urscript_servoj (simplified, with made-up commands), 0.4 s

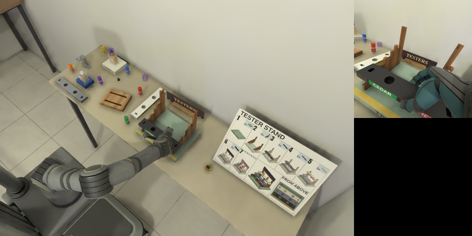R joints 77 55 57 101 3 26 -35, 517 -128 77, 1 48 -88, 100 1 2, 40, tips 12 12 104, 17 65 106, 3 65 105. Torso joints 583. Base. Camera 63 -589 1171, 44 36 -83, 64 -77 0
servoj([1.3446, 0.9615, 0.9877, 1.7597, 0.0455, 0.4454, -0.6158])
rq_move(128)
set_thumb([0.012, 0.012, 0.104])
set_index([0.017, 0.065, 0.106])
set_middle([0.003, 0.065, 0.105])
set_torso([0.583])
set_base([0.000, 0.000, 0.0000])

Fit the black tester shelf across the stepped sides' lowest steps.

servoj([1.3372, 0.9910, 0.9740, 1.7565, 0.0370, 0.4275, -0.6311])
rq_move(174)
set_thumb([0.014, 0.040, 0.097])
set_index([0.017, 0.046, 0.101])
set_middle([0.003, 0.054, 0.102])
set_base([0.000, 0.000, 0.0005])
